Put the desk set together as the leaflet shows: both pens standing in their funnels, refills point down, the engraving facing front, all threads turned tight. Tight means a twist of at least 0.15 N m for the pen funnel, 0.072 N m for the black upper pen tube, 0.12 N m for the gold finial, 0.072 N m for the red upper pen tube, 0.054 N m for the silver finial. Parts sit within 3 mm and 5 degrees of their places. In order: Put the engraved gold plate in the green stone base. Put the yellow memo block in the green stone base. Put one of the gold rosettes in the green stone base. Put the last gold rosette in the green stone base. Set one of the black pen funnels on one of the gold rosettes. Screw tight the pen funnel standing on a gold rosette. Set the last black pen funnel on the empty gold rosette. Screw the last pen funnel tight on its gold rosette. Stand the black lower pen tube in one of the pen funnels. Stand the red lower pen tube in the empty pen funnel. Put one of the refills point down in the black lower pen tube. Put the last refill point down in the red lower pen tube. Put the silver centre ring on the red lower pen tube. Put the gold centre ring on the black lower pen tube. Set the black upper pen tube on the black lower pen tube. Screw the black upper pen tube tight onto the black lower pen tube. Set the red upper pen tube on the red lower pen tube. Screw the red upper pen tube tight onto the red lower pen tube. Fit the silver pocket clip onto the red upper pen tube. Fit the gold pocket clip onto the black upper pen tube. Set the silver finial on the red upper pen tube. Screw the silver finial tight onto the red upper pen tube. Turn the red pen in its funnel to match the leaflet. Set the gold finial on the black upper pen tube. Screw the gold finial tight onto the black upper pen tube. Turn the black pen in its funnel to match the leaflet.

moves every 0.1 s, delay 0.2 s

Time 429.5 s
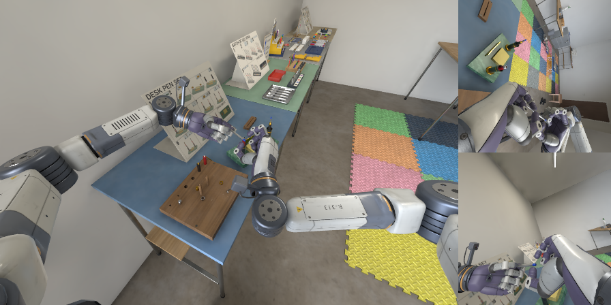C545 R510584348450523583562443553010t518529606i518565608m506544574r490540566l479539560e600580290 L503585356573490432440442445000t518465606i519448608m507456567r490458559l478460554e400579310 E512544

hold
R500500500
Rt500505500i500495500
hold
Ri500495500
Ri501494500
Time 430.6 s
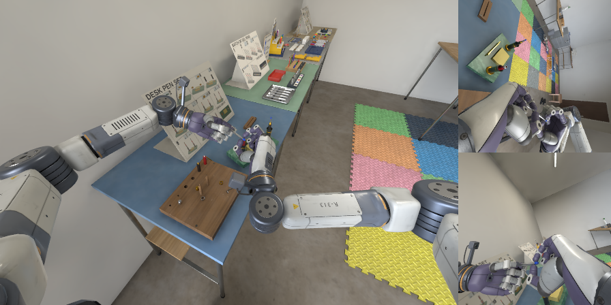C545 R509585349450523583562443553000t518534606i519556608m506544574r490540566l479539560e599580290 L503585356573490432440442445000t518464606i519448608m507456567r490458559l478460554e400579310 E512544

Rt500501499i500498499
Rt500503497i501496497m500500497r500500498l500500498
Rr500500497l501500497
Rt501505497i501495497m500500497
Rm500500497r500500497l501501497
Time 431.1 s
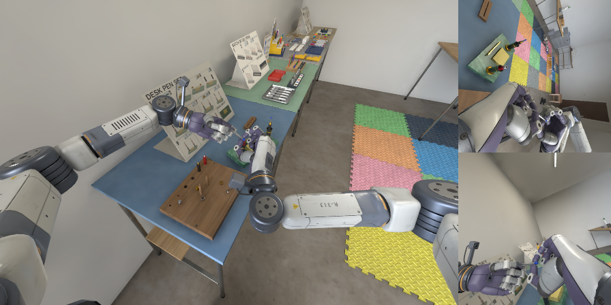C545 R509585349450523583562443553000t518536606i519552608m506544573r490540565l479539559e599580290 L503585356573490432440442445000t518464606i519448608m507456567r490458559l478460554e400579310 E512544

Rm500500497r500500497 L500499500
Rm500500497l500500498
Rm500500497r500500497l500500498 L500500500
Lt500498499
Rm500500497r500501497l500501498 Lt500499500i500501500
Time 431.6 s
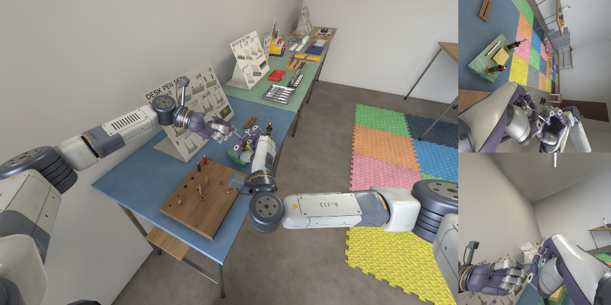C545 R509585350450523583562443553000t518536606i519552607m506544568r490540561l479540555e599580290 L503585356573490432440442445000t518464606i519448608m507456567r490458559l478460554e400579310 E512544

Lt500501500i500499500
Rm500500497r500501498l500501498 Lt500503500i499497500
Lt500505500i499495500
Lt500510501i499487499m500500502r500501503l500500502
Rt500504499m500501499r500501499l500501499 Lt500504500i499490499m500502504r500501505l500501504
